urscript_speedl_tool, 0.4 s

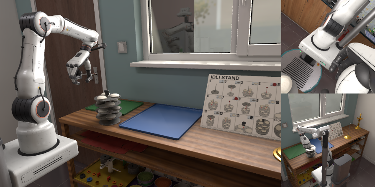R -349 243 1216, 1 100 -1, -50 0 -87, 30, tips 23 30 157, 23 102 159, 9 62 105, -14 57 94, -31 55 85. Base. Camera 1312, -1 25 97, 100 6 0

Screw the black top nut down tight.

halt
